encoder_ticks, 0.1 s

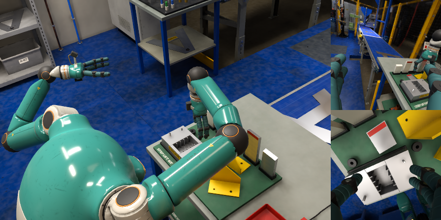R joints 115 29 -73 81 -82 95 8, 478 48 141, -1 -2 -100, -36 -93 2, 79, tips 0 -49 146, 12 47 147, -12 48 147. L joints -23 39 79 137 -59 53 -106, 294 430 304, 92 -38 -6, -36 -91 19, 126, tips 0 75 145, 12 -74 147, -12 -74 147. Torso joints 440. Base. Camera -90 -722 1038, 37 67 -64, 84 -54 -8
3351,2379,1222,2968,1117,3126,2141,79,0,-49,146,12,47,147,-12,48,147,1782,2495,2949,3610,1374,2650,848,126,0,75,145,12,-74,147,-12,-74,147,440,0,0,2048

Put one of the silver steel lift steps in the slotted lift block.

3350,2386,1213,2962,1117,3112,2354,79,0,-48,146,12,48,146,-12,48,147,1782,2494,2949,3611,1374,2650,848,126,0,75,145,12,-74,147,-12,-74,147,440,0,0,2048
